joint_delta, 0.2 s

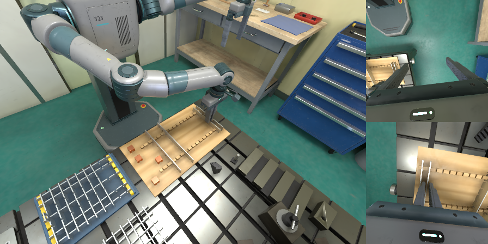R joints 82 -8 -88 61 -99 89 70, 645 154 50, 0 0 -100, -3 -100 0, 13. L joints 119 72 -96 112 -74 107 -138, 480 449 300, 0 0 -100, 0 100 0, 128. Torso joints 585. Base. Camera 907 -340 662, -42 48 -77, 69 72 8

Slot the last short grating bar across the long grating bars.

R491499494494494491496500
